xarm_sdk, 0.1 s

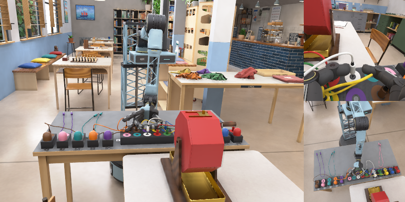R 861 -204 86, 90 -32 -28, -33 -94 3, 24, tips 0 -21 155, 30 124 157, 0 26 160, -30 109 169. Base. Camera 1984 -550 614, -91 29 -31, 30 95 4
arm.set_servo_cartesian([860.9, -204.1, 86.0, 173.4, -73.7, -12.8])
arm.set_gripper_position(133)
arm.move_thumb(0.0, -20.7, 155.1)
arm.move_index(30.3, 123.9, 157.3)
arm.move_middle(0.0, 26.4, 159.6)
arm.move_ring(-30.3, 108.6, 169.1)
base.move(0.0, 0.0, 0.0)

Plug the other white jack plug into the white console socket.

arm.set_servo_cartesian([860.8, -207.2, 86.8, 172.4, -69.2, -19.3])
arm.set_gripper_position(234)
arm.move_thumb(0.0, -35.2, 158.6)
arm.move_index(30.3, 124.3, 156.9)
arm.move_middle(0.0, 29.8, 159.9)
arm.move_ring(-30.3, 133.5, 147.7)
